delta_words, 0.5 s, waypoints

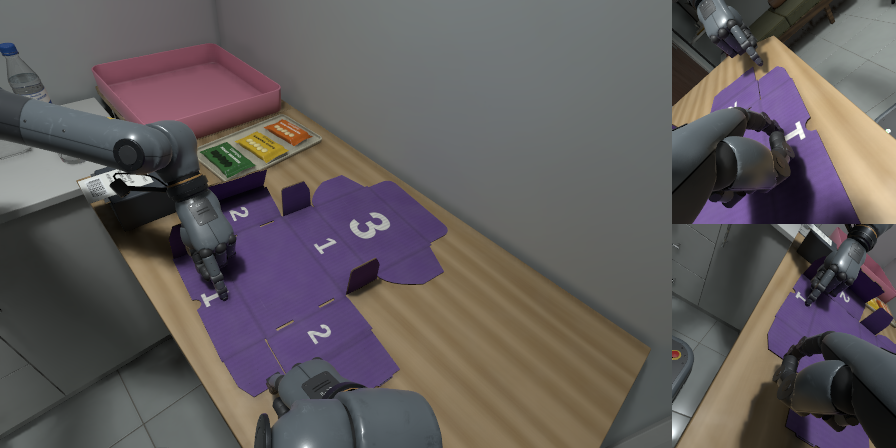R -1 518 157, 3 100 -5, -53 6 85, 0, tips 36 77 95, 30 110 120, 6 40 65, -13 38 59. L -184 539 419, -1 100 1, -67 -2 74, 0, tips 35 -77 94, 30 -112 119, 6 -40 65, -13 -37 59. Base. Camera 551, 5 70 71, 100 -8 0

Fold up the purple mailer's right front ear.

R down 23 away 5 tipaway 0 open 1i500500501m500500500r500500500 L left 2 down 8 tipaway 1 tipleft 1i500504502m500500500r500499500 B500500500
